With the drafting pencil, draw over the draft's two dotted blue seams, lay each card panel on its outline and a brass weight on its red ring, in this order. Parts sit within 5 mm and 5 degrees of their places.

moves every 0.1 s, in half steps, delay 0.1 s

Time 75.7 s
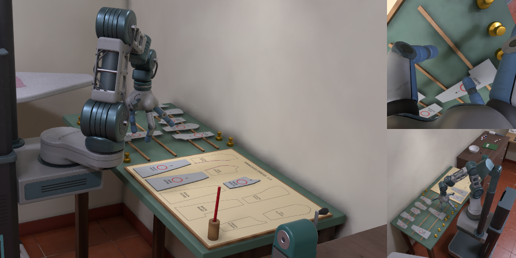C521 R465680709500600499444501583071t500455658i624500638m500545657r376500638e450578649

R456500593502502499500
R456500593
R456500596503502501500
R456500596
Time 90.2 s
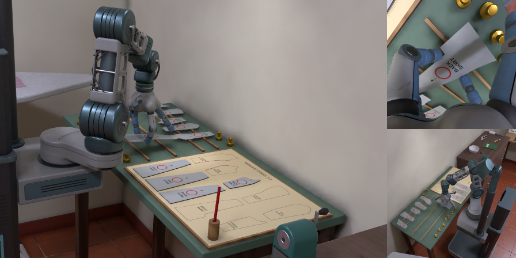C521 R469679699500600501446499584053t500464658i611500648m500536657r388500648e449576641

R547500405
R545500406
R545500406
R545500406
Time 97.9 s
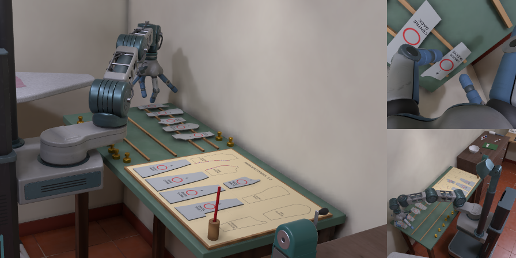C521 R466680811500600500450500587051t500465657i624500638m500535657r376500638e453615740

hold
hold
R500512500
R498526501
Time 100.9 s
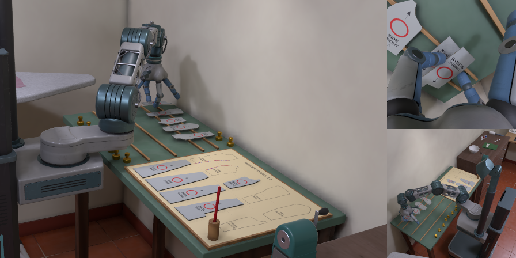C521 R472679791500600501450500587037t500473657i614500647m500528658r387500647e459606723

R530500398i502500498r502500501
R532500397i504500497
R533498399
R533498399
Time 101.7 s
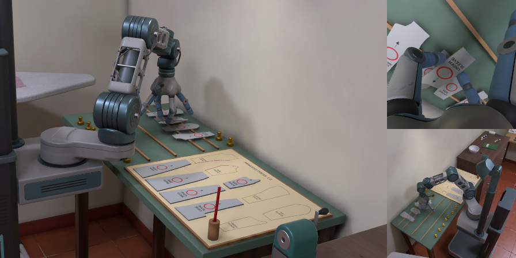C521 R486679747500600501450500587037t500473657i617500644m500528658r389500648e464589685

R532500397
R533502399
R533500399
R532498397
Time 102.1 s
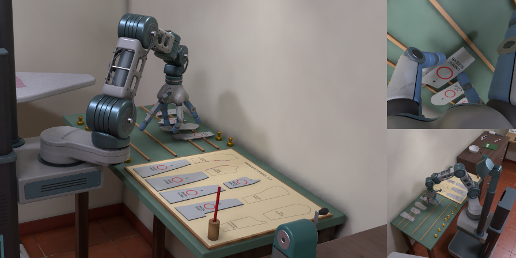C521 R494680722500600500450500587037t500473657i617500644m500528658r389500648e463584664

R530498398
R531500400
R533500399
R533500399
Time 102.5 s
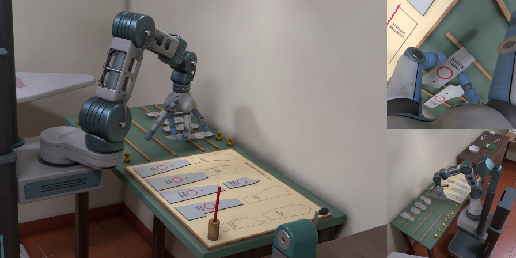C521 R499679703500600500450500586037t500473657i617500644m500528658r389500648e462581653

R532500397
R532500397
R533498399
R533500399e485504451
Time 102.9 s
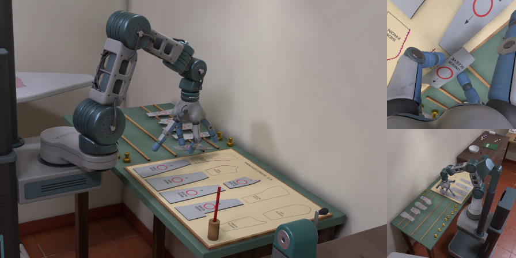C521 R506679681500600500450500586037t500473657i617500644m500528658r389500648e459579641

R533500399e487504455
R530500398
R531500400
R533500399
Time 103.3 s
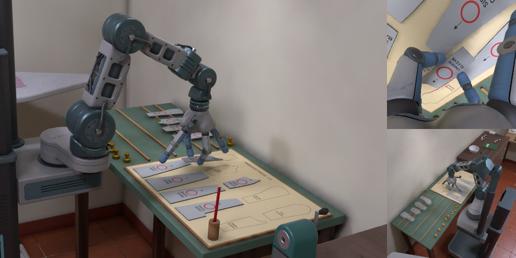C521 R513679659500600500450500586037t500473657i617500644m500528658r389500648e457579631

R532498397
R533500399
R533500399
R533500399
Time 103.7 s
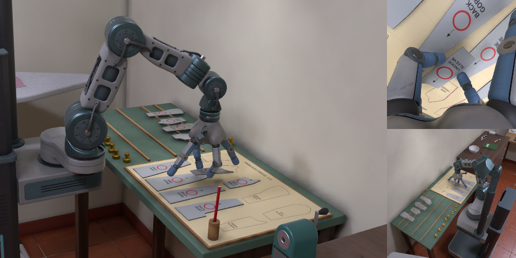C521 R520679637500600500450500586037t500473657i617500644m500528658r389500648e458580624

R531500400
R530500398
R533500399499502498500
R533500399e521524459
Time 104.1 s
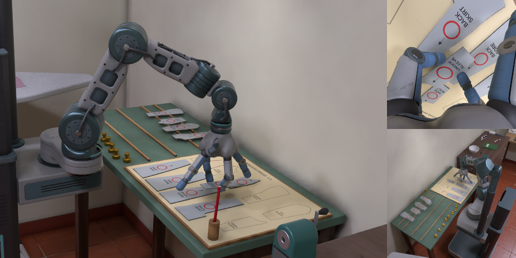C521 R528679612500600500450500587037t500473657i617500644m500528658r389500648e463583615

R532500397
R531504400
R531510404
R527516418
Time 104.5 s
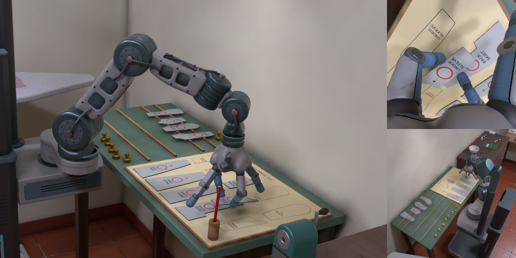C521 R534680593500600500450499587037t500473657i617500644m500528658r389500648e468588608

R520524435
R513530461t500502499m500494497
R507528483
R503520496
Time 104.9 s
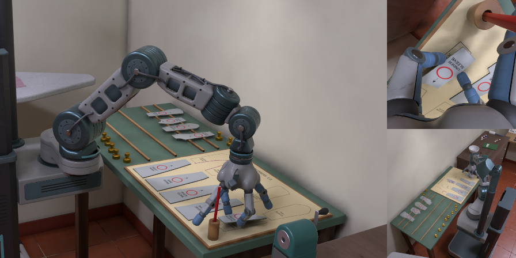C521 R538685580500600500450499587036t500473657i617500644m500528657r389500648e474594602

hold
hold
hold
Rt500504499m500496499
Rt500503499m500497499
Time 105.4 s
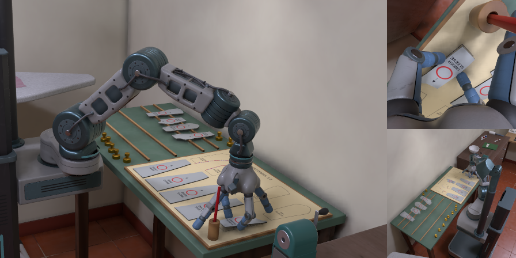C521 R538687580500600500450500587036t500472657i617500644m500527656r389500648e474594601

Rt500501500m500499500
Rt500498500m500501500
Rt500496500m500503500
Rt500496500
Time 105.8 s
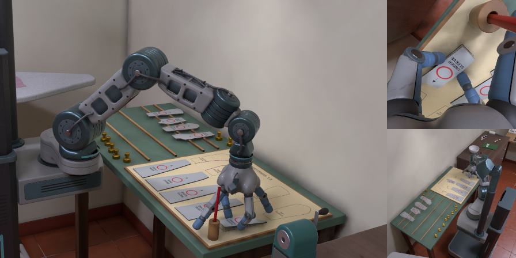C521 R538687580500600500450500587038t500471658i617500644m500528657r389500648e474594601

Rt500497500r499500499
Rt500498500i504500497m500502500r493500495
Ri505500495m500502500r491500494
R500498500i506500495r492500494
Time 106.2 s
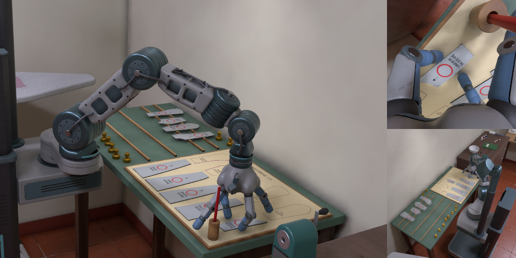C521 R538687580500600500450500587045t500467658i617500644m500531657r388500647e474594601

R499486503r493500494
R497474508i503500497
R494472531r497500497
R490474557t500494500m500507501r498500498
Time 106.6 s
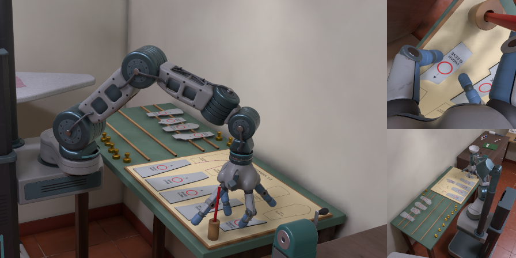C521 R538684581500600500451500587047t500467658i623500639m500532657r378500640e473593602

R486480584
R483488600500502500500m500506500
R481496605
R481498605503504501500e480486535
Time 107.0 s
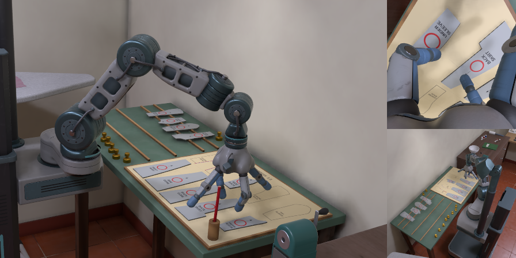C521 R535680597501600500451501587058t500461658i624500638m500538658r376500639e469587610

R481500605503504501500
R481500605502504499500
R483500609
R482500607500504500500
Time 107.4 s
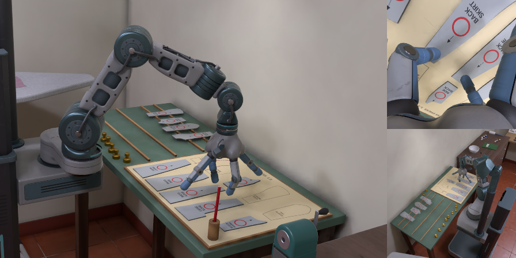C521 R531680620501600500454501589059t500461658i624500638m500539657r376500638e465584618

R481500605
R481500605503502501500
R481500605503502501500
R481500605502504499500
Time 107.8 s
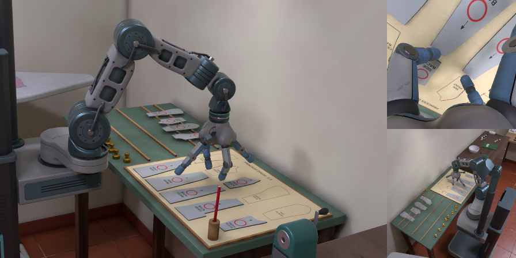C521 R527680644502600500456500590059t500461658i624500638m500539657r376500638e464582627

R482498607
R481500605500504500500
R481500605e509508543
R479500606502502499500
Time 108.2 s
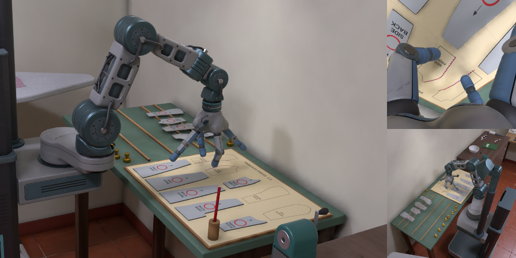C521 R523680666502600500459501591059t500461658i624500638m500539657r376500638e465581636

R480500603502504499500
R482500607
R482500607502502499500
R481500605502504499500
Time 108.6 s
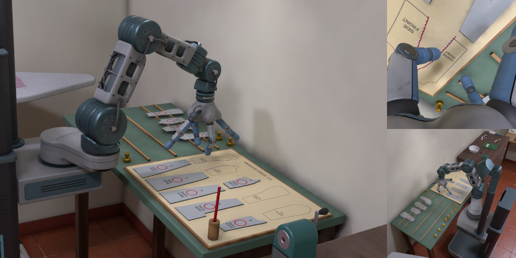C521 R518680689503600500461501592059t500461658i624500638m500539657r376500638e467583647

R481500605
R484500606502502499500
R482500602502502499500
R482500598502502499500
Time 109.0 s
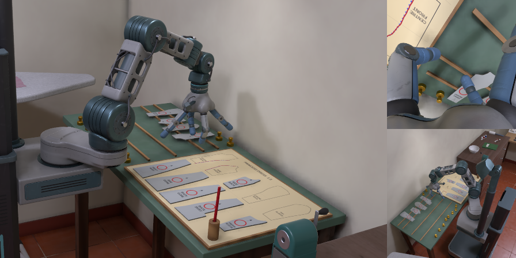C521 R514680712503600501463500593059t500461658i624500638m500539657r376500638e470585661

R486500584500502500500
R489500569e505520545
R491500548
R494500531
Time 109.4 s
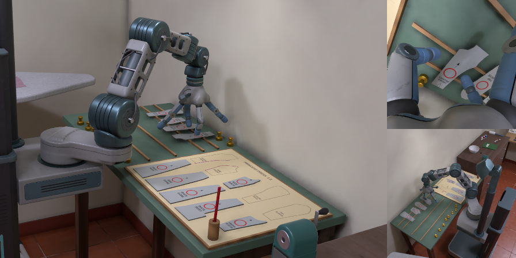C521 R511680731503600501465501594059t500461658i624500638m500539657r376500638e472589674

R497500515
hold
hold
R500512500502500499500
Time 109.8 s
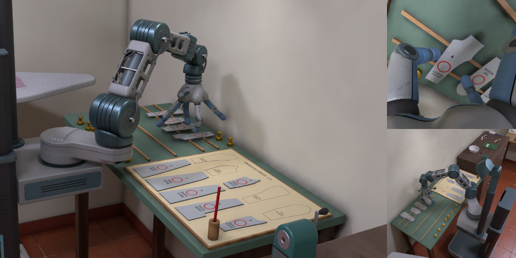C521 R510680735503600501464500593059t500461658i624500638m500539657r376500638e472590677

R500526500
R500534500
R500536500
R500530500
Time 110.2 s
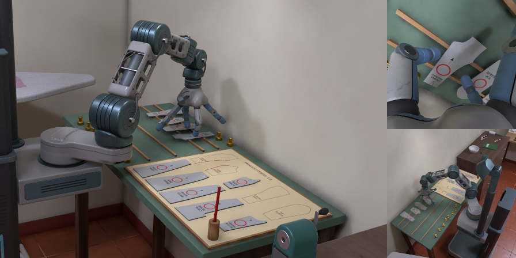C521 R510685735504600501465500593059t500461658i624500638m500539657r376500638e473591678

R500520500t500505500m500496500
R500510500
Rt500505500m500496500
Rt500505500m500496500
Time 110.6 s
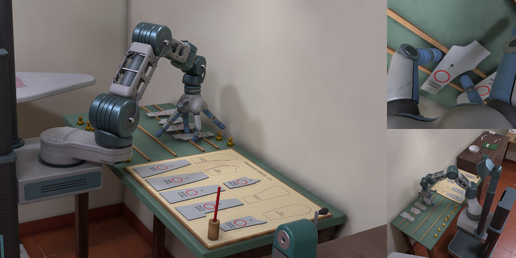C521 R510690735504600501464500593052t500465658i624500638m500536657r376500638e474593679

Rt500505500m500496500
Rt500505500m500496500
Rt500503500m500499500
Rt500503499i499500501m500496499r501500501
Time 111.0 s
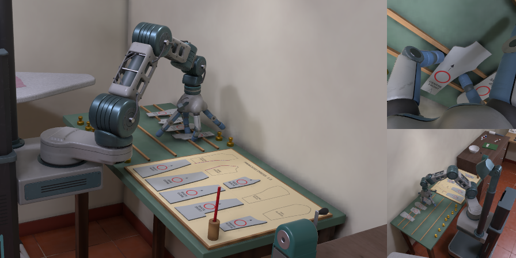C521 R510689735504600502464500593045t500470658i624500638m500534658r376500638e474593679

R500498500i497500503m500495498r503500503
R500486500t500504498i495500504m500493498r505500504
R500470500t500503499i495500504r505500504
R499456498i496500503r504500503
R501450497500502500500i494500505m500495499r506500505
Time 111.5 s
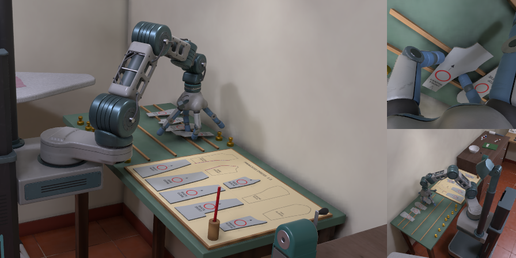C521 R510686735504600502465500594044t500470657i620500642m500533657r381500642e473592678

R509466484500512500500i494500505r506500505
R515488469501524502500
R518498466501538502500i499500501m500494498r501500500
R515500469501548502500i501500499r498500498
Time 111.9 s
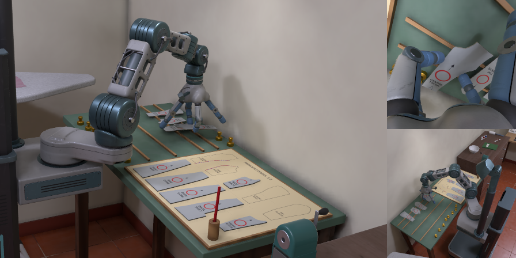C521 R512679732504600502473499596044t500470658i614500647m500533658r387500647e472589674

R513500473501554502500
R512500476501556502500i503500498r502500501
R512500476501556502500
R512500476501554502500e502500483
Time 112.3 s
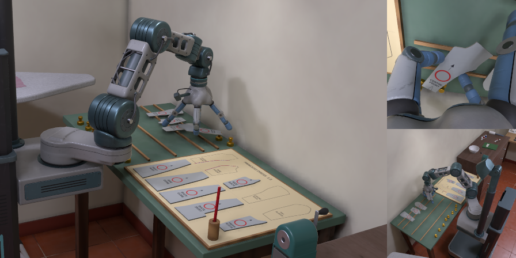C521 R515679726503600501512498599044t500470658i615500646m500533657r386500646e473588671

R514500475501554502500e504504482
R512500476500556500500
R510500477500556500500
R512500476501554502500
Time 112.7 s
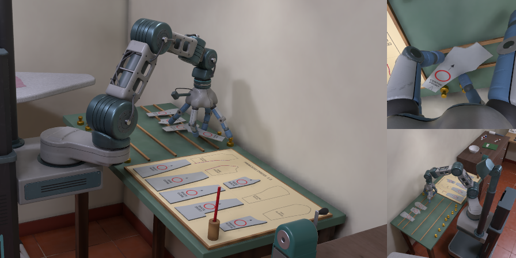C521 R517679720503600501551498586044t500470658i616500645m500533657r388500647e474588668

R513498473501554502500
R512500476501556502500
R510500477500556500500
R512500476500556500500
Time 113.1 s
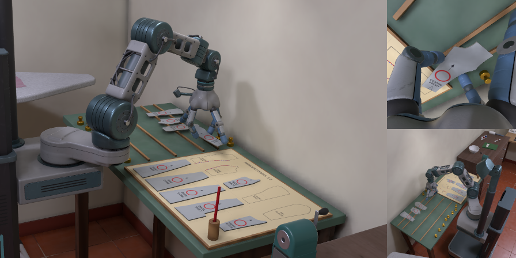C521 R520679715502600501582498558044t500470658i616500645m500533657r388500647e474587665

R512498476501554502500
R512500476501554502500
R512500476500556500500
R512500476500556500500
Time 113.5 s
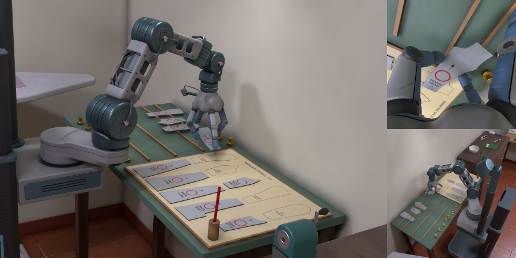C521 R522679710501600500598499519044t500470658i616500645m500533657r388500647e475586662

R512500476500554500500e500504482
R512502476500554500500e500504482
R511502474501556502500
R512502476501556502500
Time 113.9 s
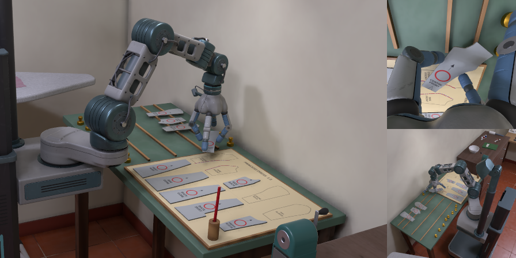C521 R525680704501600500597499478044t500470658i616500645m500533657r388500647e475586660

R512502476500554500500
R510502477500554500500
R510504477500556500500
R512506476500556500500
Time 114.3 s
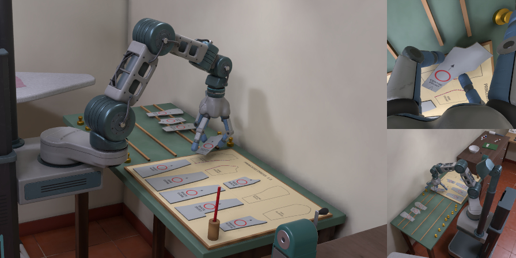C521 R528680699501600500580499440044t500470658i616500645m500533657r388500647e476586657

R512506476500554500500
R513508477500550500500
R512516476500540500500
R512522476500530500500
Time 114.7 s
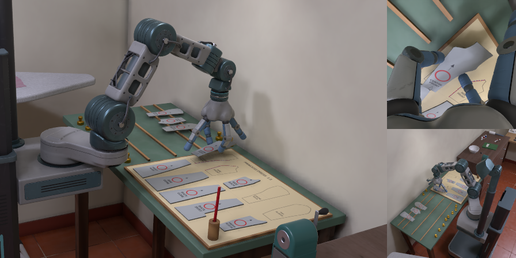C521 R530682694500600500549500413044t500470658i616500645m500533657r388500647e477586656

R507524483500518500500
R503524494
R500514500
R500504500500500500500
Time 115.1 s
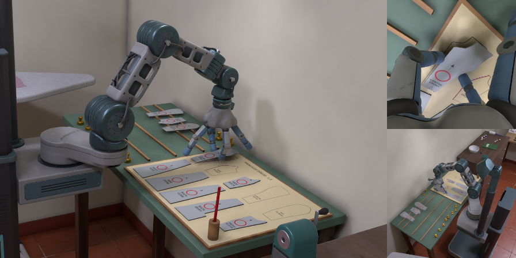C521 R532687690500600500536500407044t500470658i616500645m500533657r388500647e479587655

R498500501
hold
hold
hold
R499500503
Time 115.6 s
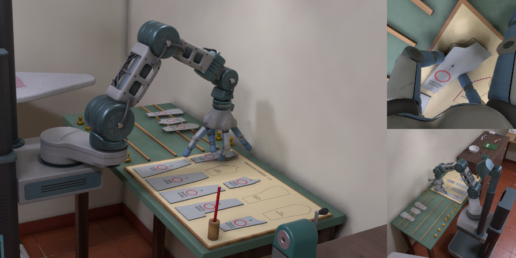C521 R532687691500600500536500407044t500470658i616500645m500533657r388500647e479587655

R497500504t500502499m500496498
Rt500501500m500499500
Rt500499500m500501500
Rt500497500m500503500
